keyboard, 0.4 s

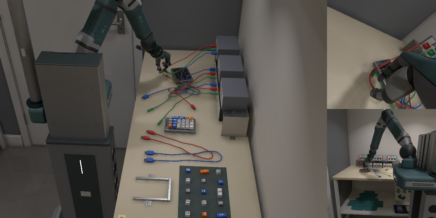R 1 1123 1842, -1 100 1, 72 -1 70, 11, tips 15 28 125, 15 65 125, 6 43 74. Base. Camera 1184, 0 60 80, 100 0 0

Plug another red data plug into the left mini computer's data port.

> a8 f26 s5
